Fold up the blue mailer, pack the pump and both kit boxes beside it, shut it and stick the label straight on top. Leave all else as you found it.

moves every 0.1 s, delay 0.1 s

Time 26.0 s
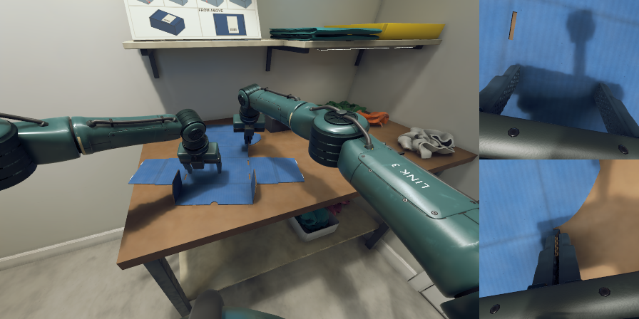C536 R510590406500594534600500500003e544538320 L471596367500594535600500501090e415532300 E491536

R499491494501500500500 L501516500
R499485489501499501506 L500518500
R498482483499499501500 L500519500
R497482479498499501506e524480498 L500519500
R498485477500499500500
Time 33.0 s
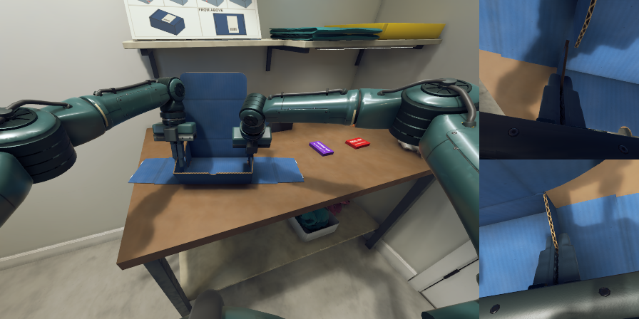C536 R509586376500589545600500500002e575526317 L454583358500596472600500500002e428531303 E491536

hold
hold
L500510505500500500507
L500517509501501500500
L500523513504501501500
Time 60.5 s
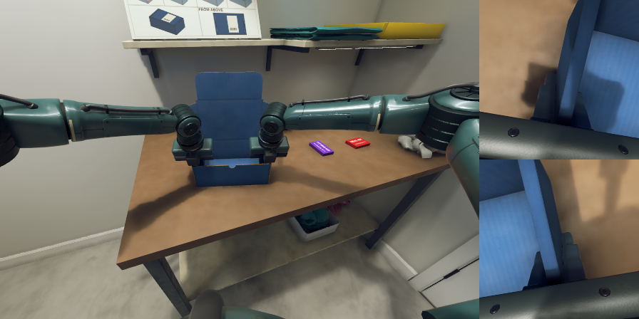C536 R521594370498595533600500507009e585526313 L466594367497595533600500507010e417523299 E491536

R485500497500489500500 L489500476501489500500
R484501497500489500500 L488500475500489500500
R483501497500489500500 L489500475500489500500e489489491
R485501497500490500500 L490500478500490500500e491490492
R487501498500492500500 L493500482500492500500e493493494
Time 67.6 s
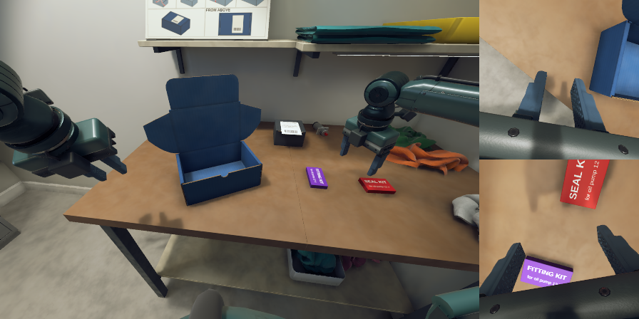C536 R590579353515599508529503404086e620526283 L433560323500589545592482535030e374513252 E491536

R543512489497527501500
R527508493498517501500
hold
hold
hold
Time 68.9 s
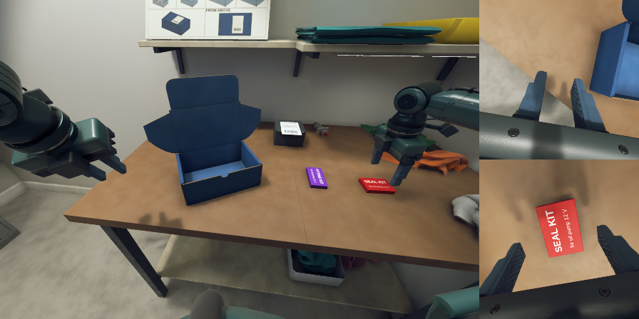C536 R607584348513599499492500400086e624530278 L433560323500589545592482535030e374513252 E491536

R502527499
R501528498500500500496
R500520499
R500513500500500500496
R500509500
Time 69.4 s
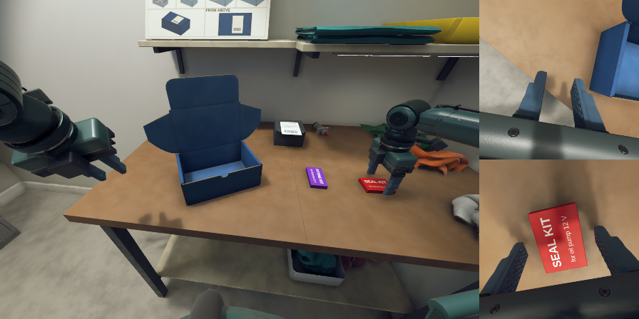C536 R608594348514599499491500400080e624533278 L433560323500589545592482535030e374513252 E491536

R500504500500500500496
hold
R500500500500500500496
hold
R500500500500500500496
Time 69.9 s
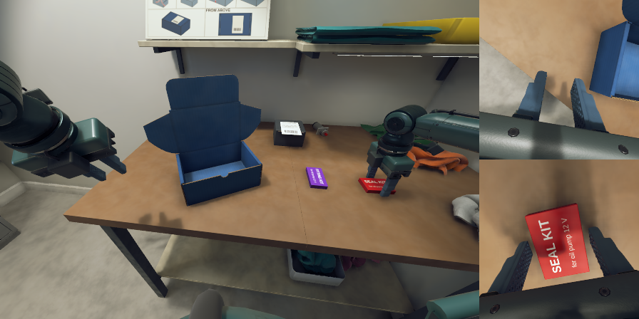C536 R608596348514599499491500400068e624534278 L433560323500589545592482535030e374513252 E491536

hold
R500500500500500500496
hold
R500500500500500500496
hold
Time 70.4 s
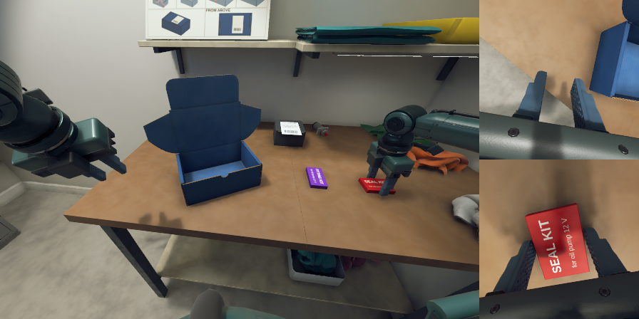C536 R608596348514599499491500400060e624534278 L433560323500589545592482535030e374513252 E491536

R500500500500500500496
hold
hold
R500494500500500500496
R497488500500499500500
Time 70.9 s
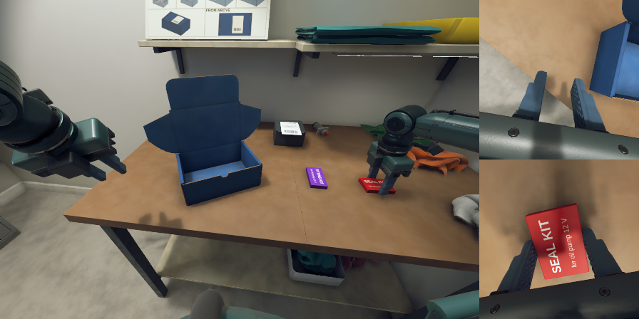C536 R608596348514599499491500400054e624534278 L433560323500589545592482535030e374513252 E491536

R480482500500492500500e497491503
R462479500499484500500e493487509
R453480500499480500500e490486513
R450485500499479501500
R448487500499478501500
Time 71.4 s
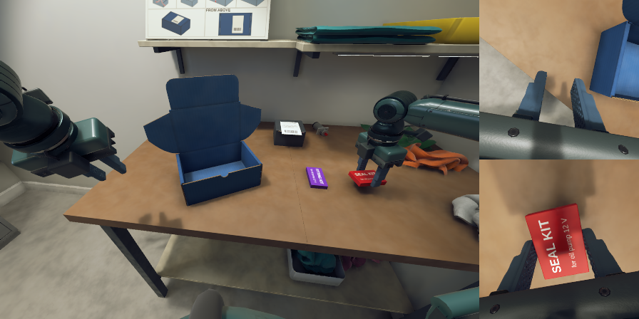C536 R597588348514599500507499400054e622529281 L433560323500589545592482535030e374513252 E491536

R448487500499478501500
R449487500499479501500
R448486500499479501500e479485520
R448486500500478501500e476484520
R448485500500477501500e475486519
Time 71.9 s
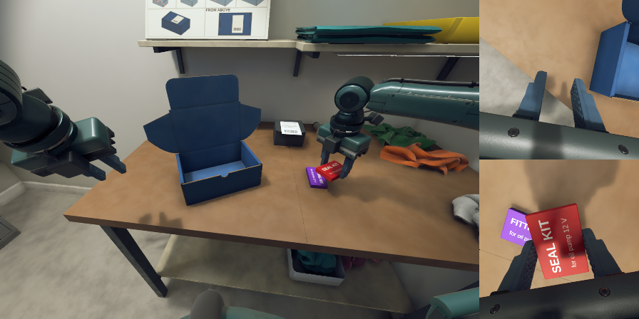C536 R569581348513599504546498411053e612522292 L433560323500589545592483535030e374513252 E491536

R449486500500478501500e473488519
R449487501500478501500e471489519
R448488502501477501500e469490519
R447489502501477501500e467491518
R448490502501477501500e465493517
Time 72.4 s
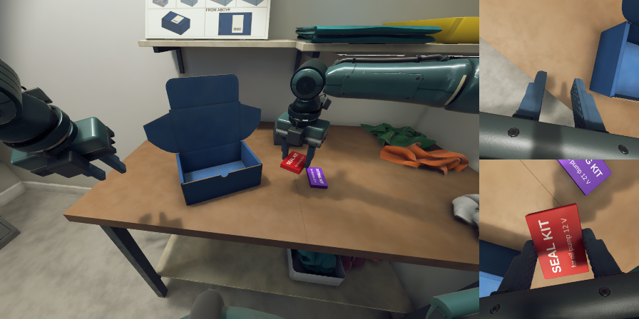C536 R537572349508599510582499443053e596515303 L433560323500589545592483535030e374513252 E491536

R448491502501476501500e464495515
R447493502501476501500e461497514
R446494503501477500500e459498513
R447496503501477500500e458499511
R447498503501477500500
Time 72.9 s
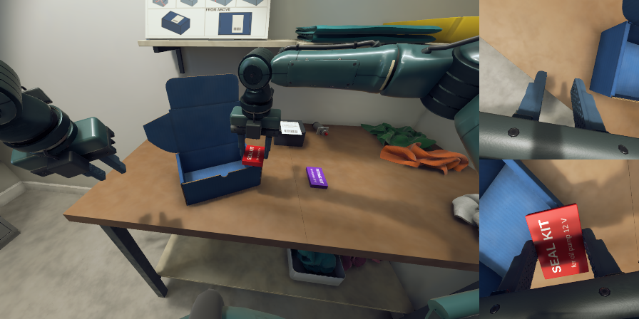C536 R508568350502599513599500484053e575512312 L433560323500589545592483535030e374513252 E491536

R446499503500478501500
R447500504500479501500
R447501504501479500500
R450501503501481500500e454506497
R470501501501489501500
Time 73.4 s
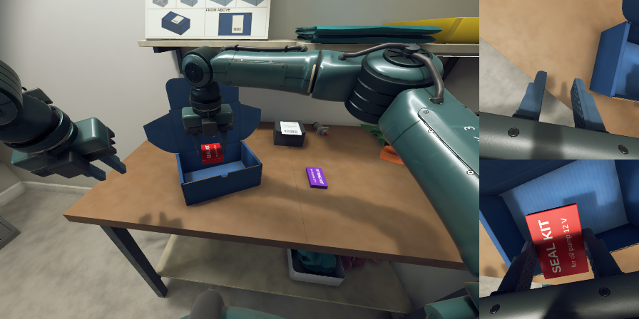C536 R481567352497599513598500522053e550516316 L433560323500589545592483535030e374513252 E491536

R491500501
R501500501
hold
hold
hold
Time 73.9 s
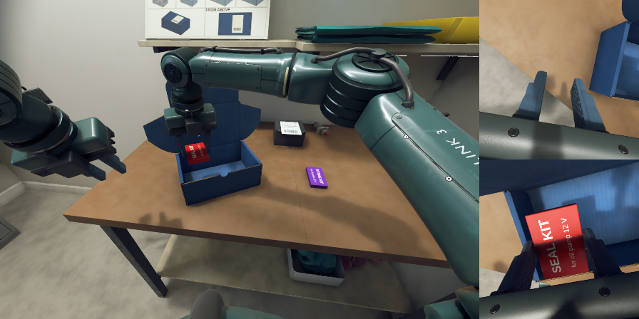C536 R471568353494599514594500535053e543517315 L433560323500589545592483535030e374513252 E491536

hold
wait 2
R501506500
R500514500
R500526500
R500537500
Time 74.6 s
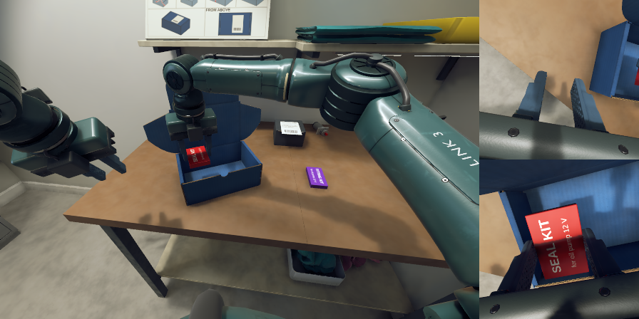C536 R471572353495599514594500535053e543518316 L433560323500589545592482535030e374513252 E491536

R500542500
R500540500e499516504
R500532500
R500522500
R500515500
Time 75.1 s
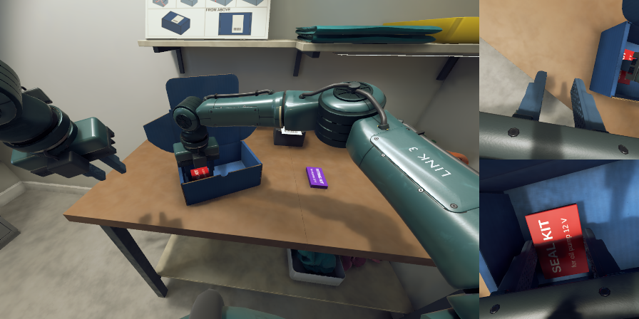C536 R471592353495599514594500535053e543527318 L433560323500589545592482535030e374513252 E491536

R500511500
R500506500
hold
hold
R500500500
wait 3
R500500500500500500510
R500500500500500500507
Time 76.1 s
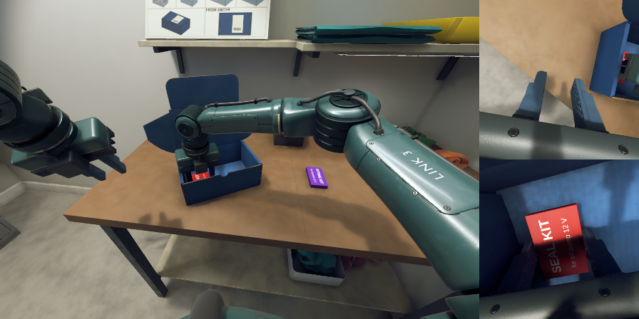C536 R471595353495599514594500535053e543530319 L433560323500589545592482535030e374513252 E491536

hold
hold
R500497500
R500491500
R501482500
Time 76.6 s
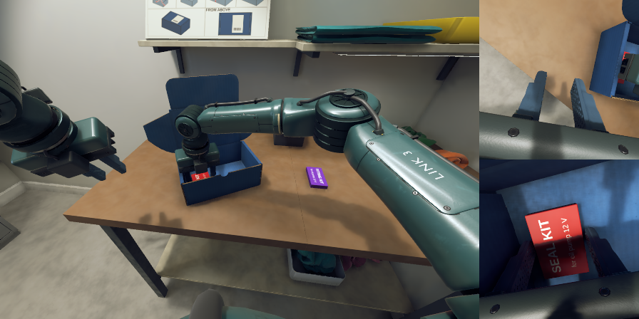C536 R471595353495599514594500535060e543530319 L433560323500589545592482535030e374513252 E491536

R501471500
R500462500
R499457500e498480495
R507460500e505478495
R526468500500502500500
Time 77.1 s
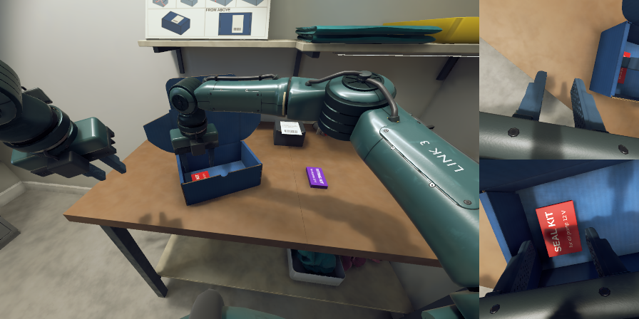C536 R471581353494599514594500535060e544522317 L433560323500589545592482535030e374513252 E491536

R543479501499504501521
R552489501499506502500
R555495501500507502500e554495495
R555498501500507501500e551497492
R556500501499508501500e550500489
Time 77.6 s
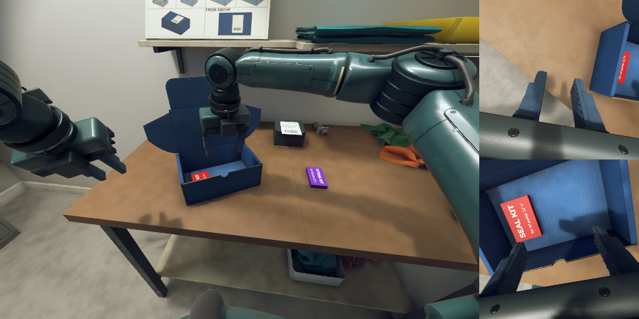C536 R493568353493599514596503527081e566516315 L433560323500589545592482535030e374513252 E491536

R555502502499509500500
R555504504499510499500
R555507506499511499500
R555510506499511499500e535507484
R554514507500510498500e532507483
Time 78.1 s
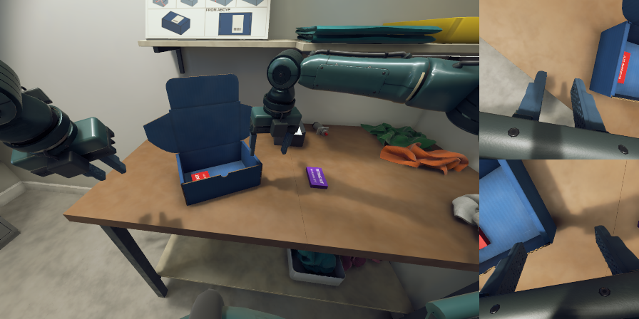C536 R523569354495599514599504510081e591518308 L433560323500589545592482535030e374513252 E491536

R552516507500510498500e529511484
R551519506500510498500e527513484
R551521506500509498500e525513483
R551522505500508499500e524513482
R542519503500507499500
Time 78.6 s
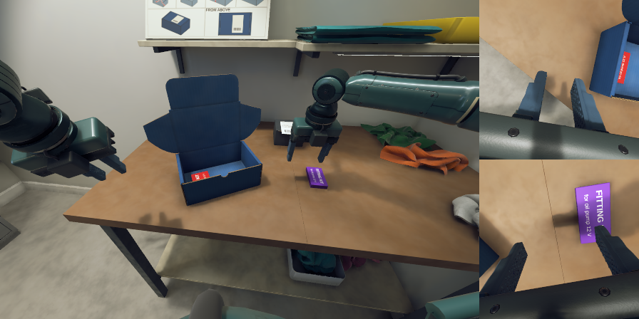C536 R553579357501599515600501491081e607524298 L433560323500589545592482535030e374513252 E491536

R523511501
hold
R499499501500500500500
hold
R500500500
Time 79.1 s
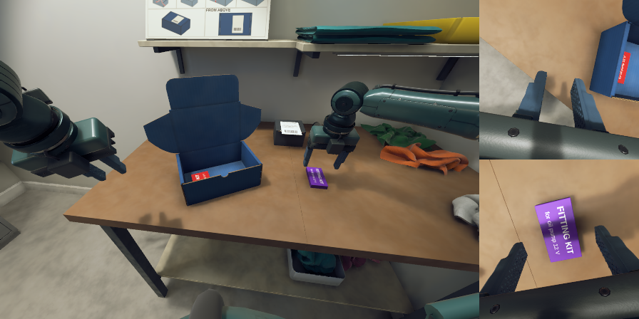C536 R564584358502599514599500485081e613528294 L433560323500589545592482535030e374513252 E491536

R500505499500500500496
R500517499
R500526499500500500496
R500524499
R500518499500500500496
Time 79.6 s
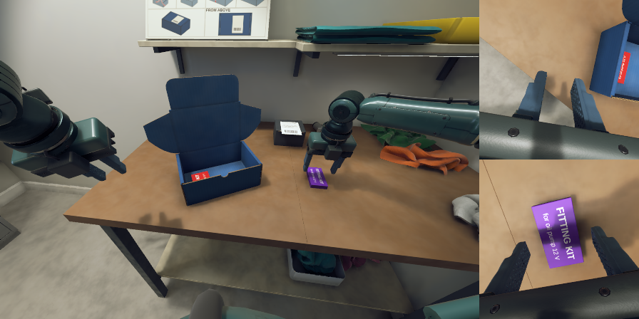C536 R564590358502599514599500485073e613530294 L433560323500589545592482535030e374513252 E491536

R500512500
R500508500500500500496
hold
R500501500500500500496
hold
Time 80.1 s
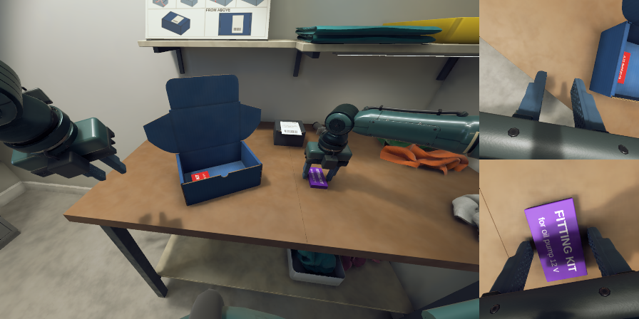C536 R564596358502599514599500485065e613532295 L433560323500589545592482535030e374513252 E491536

R500500500500500500496
hold
R500499500500500500496
hold
R500500500500500500496
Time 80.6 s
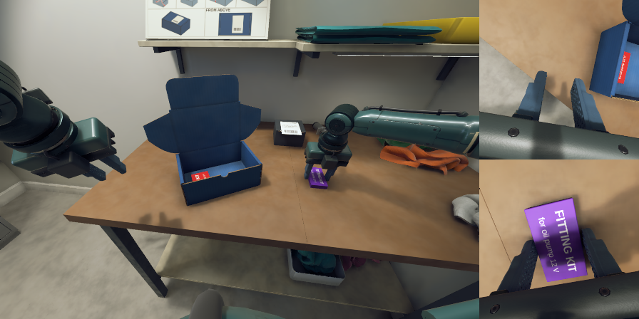C536 R564596358502599514599500485053e613532295 L433560323500589545592482535030e374513252 E491536

hold
R500500500500500500496
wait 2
R500495500
R498489500
R484480501500498501500e492489506
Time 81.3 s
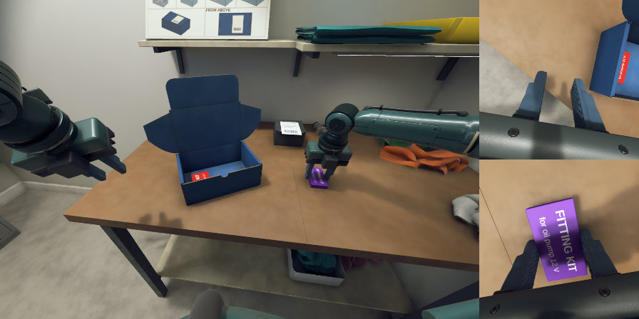C536 R564596358502599514599500485049e613532294 L433560323500589545592482535030e374513252 E491536

R467473503500495501500
R456470504500492501500
R451472502500489502500
R451472501501487502500
R453471501501486501500e470483516
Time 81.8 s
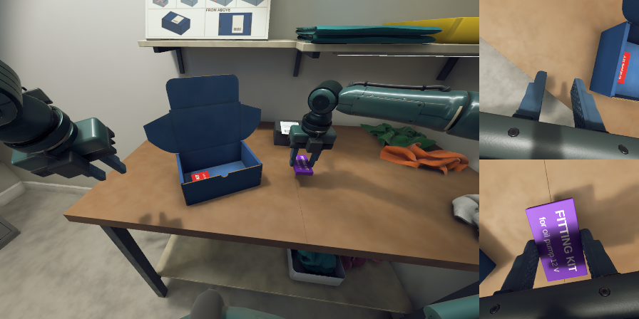C536 R546582359498599514600502496049e604526302 L433560323500589545592483535030e374513252 E491536

R452473503500485499500e464482517
R450476505500485498500e460486517
R448483506500486499500e457491517
R447489506500488499500e454493515
R446496505500490499500
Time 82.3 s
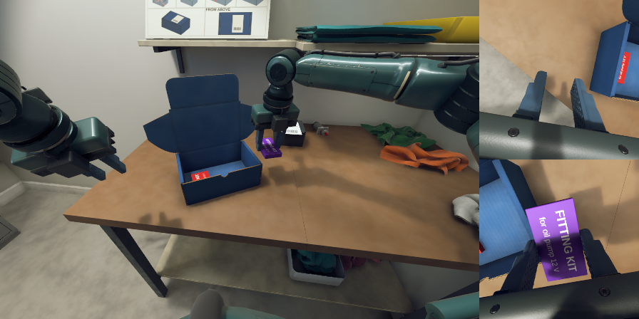C536 R522569361496599514598501521049e583518311 L433560323500589545592483535030e374513252 E491536

R446499503501492500500
R464501501501495500500
R487500500
hold
hold
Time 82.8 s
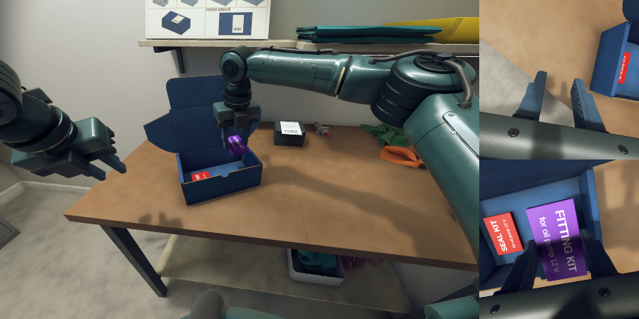C536 R498568363496599513594499535049e564518316 L433560323500589545592483535030e374513252 E491536

R500500500
hold
R500502500
R500508501
R500517501
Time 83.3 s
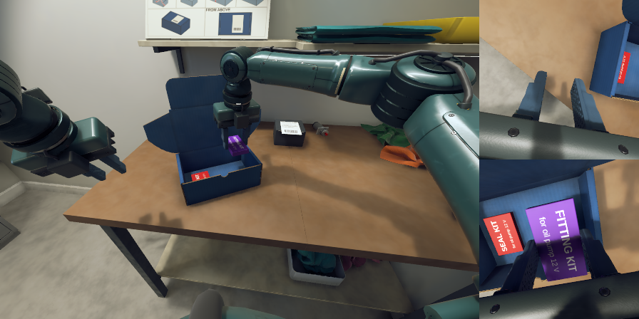C536 R498568363495599513594500535049e564518316 L433560323500589545592482535030e374513252 E491536

R500529500
R500539500e502515504
R501543500e502516504
R501539500e502515503
R500529500
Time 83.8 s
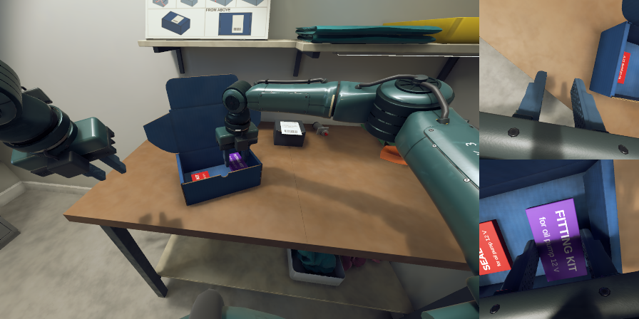C536 R498585363495599513594500535049e565525318 L433560323500589545592482535030e374513252 E491536

R500519500
R500513499
R500509500
R500504500
hold
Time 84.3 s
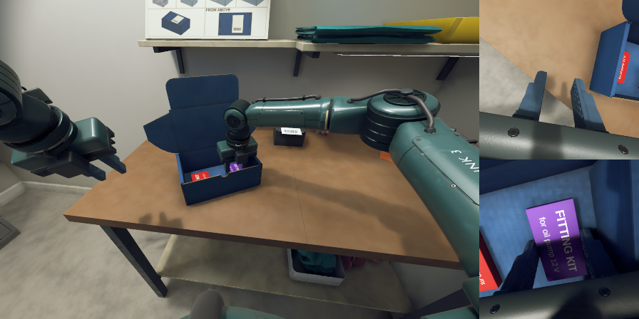C536 R498596363495599513594500535049e565530319 L433560323500589545592482535030e374513252 E491536

hold
R500501500500500500510
R500501500500500500507
hold
hold
R500497500
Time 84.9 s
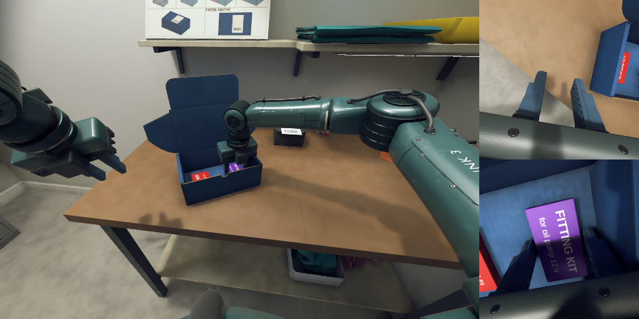C536 R498596363495599513594500535056e565530319 L433560323500589545592482535030e374513252 E491536

R500490500
R500481500
R500470500
R500462500
R500457501e499479495
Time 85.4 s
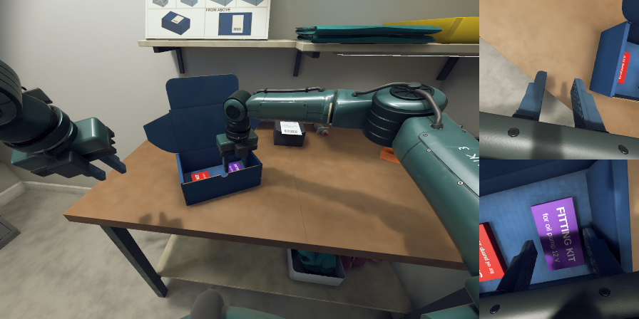C536 R498588363495599513594500535056e566527318 L433560323500589545592482535030e374513252 E491536

R508459499501502500500e505476493
R527467494503506498500e523480490
R545478491506510496500e538485487
R553486490507512496500e545488483
R556492489507512496500e545491481
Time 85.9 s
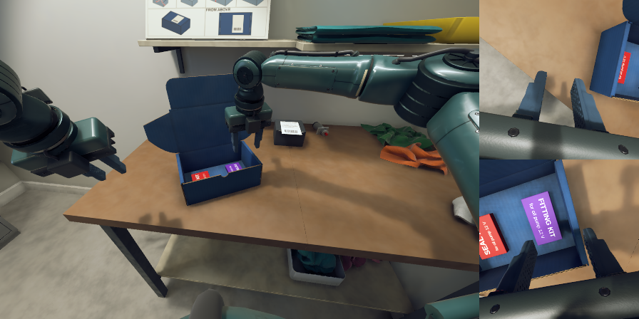C536 R508569361499598519596496527056e575516314 L433560323500589545592482535030e374513252 E491536

R557494488507513496500e544495479
R558495488507513496500e542497476
R557495488507512495500
R557495488507513495500
R557495488507513496500
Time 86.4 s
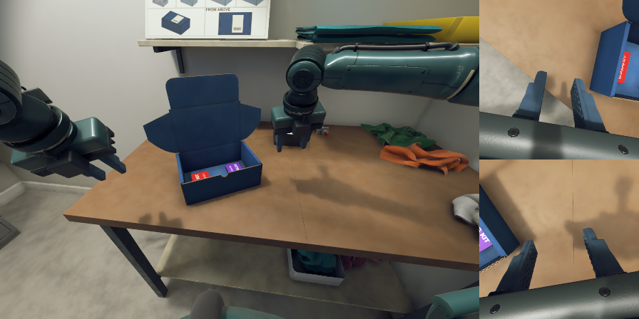C536 R540565354512594531599486502056e599513301 L433560323500589545592482535030e374513252 E491536

R558496488507513496500
R557496488506513495500e532509469
R548496490505511496500
R525497495503506497500
R506500499
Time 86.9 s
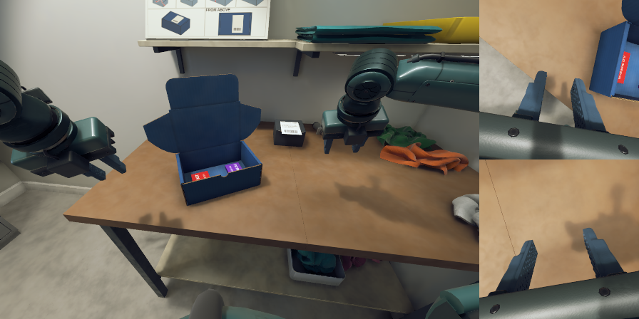C536 R570562347527588538595480477056e617519285 L433560323500589545592482535030e374513252 E491536

hold
hold
R500500500 B500499501
B500495507
B500489515
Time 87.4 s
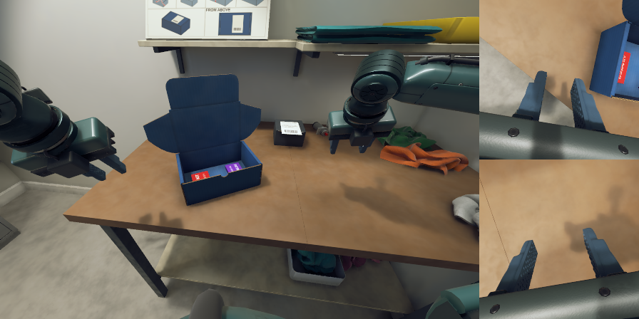C536 R571562347529588538595479476056e617519284 L433560323500589545592482535030e374513252 E491536

B500482524
B500476531
B501472537
B501469542
B501467545
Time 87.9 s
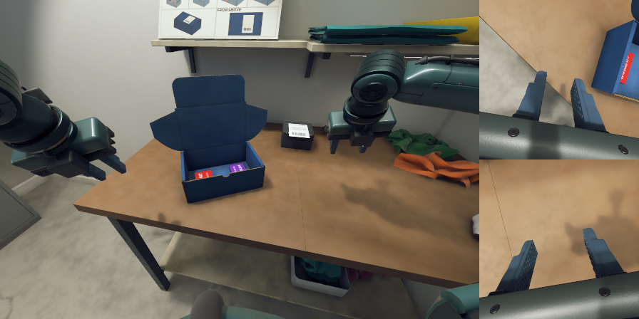C536 R571562347529588538595479476056e618519286 L433560323500589545592482535030e375513251 E491536

B501466546
B501466544
B501468542
B501472538
B501477532
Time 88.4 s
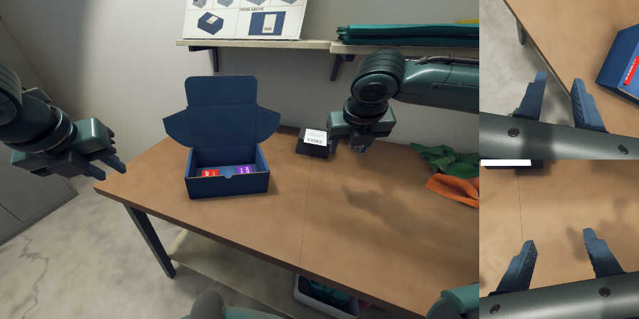C536 R571562347529588538595479476056e618519286 L433560323500589545592482535030e375513250 E491536

B500482524
B500488516
B500495508
hold
hold
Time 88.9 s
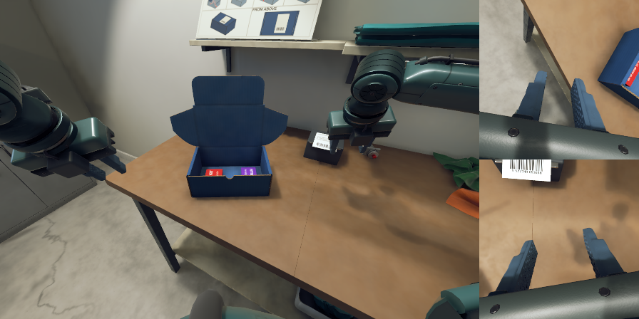C536 R571562347529588538595479476056e617519284 L433560323500589545592483535030e374513252 E491536

hold
hold
hold
R522508506501500498500
R543516512503500496510
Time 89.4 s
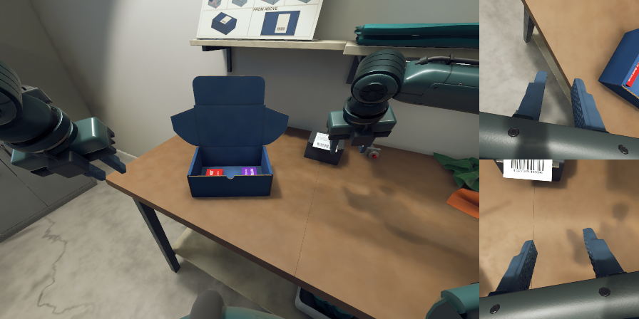C536 R571562347529588538595479476056e617519284 L433560323500589545592482535030e374513252 E491536

R551519519504500494500
R549516524506500491500
R546515530507500489500e506510493
R545513534507500490500e502505498
R541511538505500492500
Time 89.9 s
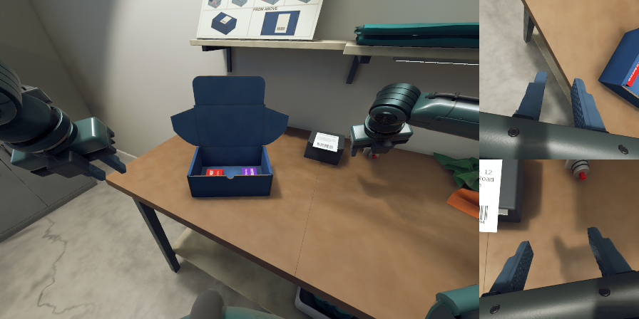C536 R596571358540580545591469474066e624529277 L433560323500589545592482535030e374513252 E491536

R537510540503500496500
R534509542500499501500
R531508542497499505500
R527508542495500509500
R524508539493500511500
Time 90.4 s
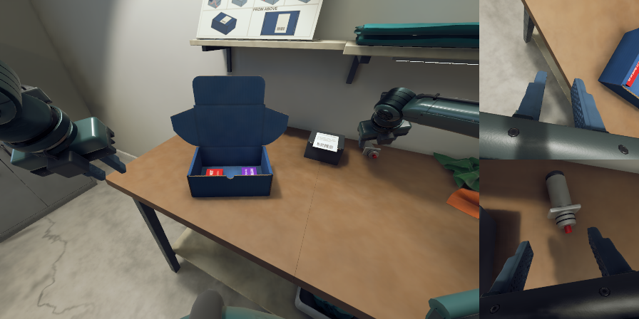C536 R617577379543577547590466473066e620529284 L433560323500589545592482535030e374513252 E491536

R521507534494500509500
R518506528497500506500
R516506525498500505500
R515506522498499504500
R508504514
